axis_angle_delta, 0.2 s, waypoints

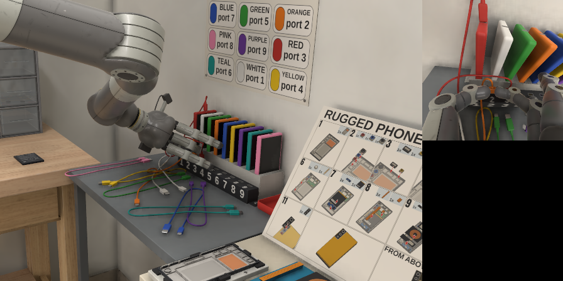R 773 -65 63, 76 -40 -51, -39 -91 14, 7, tips 0 -17 159, 30 101 173, 0 14 161, -30 95 176. Base. Camera -263 -810 473, 80 53 -29, 56 -83 4

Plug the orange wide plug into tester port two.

position: 0.1 -0.1 -0.8; rotation: 0.76 0.46 0.46 1.5; gripper: 0.0; thumb: 0.0 1.5 -0.9; middle: 0.0 -2.3 -1.5; ring: 0.0 0.4 -0.2
base: 0.0 0.0 0.0
